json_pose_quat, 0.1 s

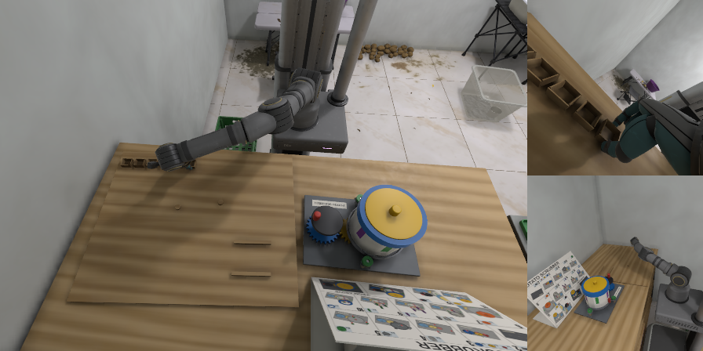R 333 -382 860, 0 -1 -100, -100 1 0, 12, tips 11 23 104, 13 58 105, 5 38 53. Base. Camera 830 -87 1621, -53 -4 -85, -8 100 0
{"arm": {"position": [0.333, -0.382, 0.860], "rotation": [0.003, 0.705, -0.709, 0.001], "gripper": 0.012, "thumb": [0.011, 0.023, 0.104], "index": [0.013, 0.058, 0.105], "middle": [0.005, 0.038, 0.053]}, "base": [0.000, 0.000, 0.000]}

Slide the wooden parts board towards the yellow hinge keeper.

{"arm": {"position": [0.335, -0.382, 0.860], "rotation": [0.001, 0.705, -0.709, 0.003], "gripper": 0.000, "thumb": [0.015, 0.041, 0.097], "index": [0.016, 0.037, 0.098]}}
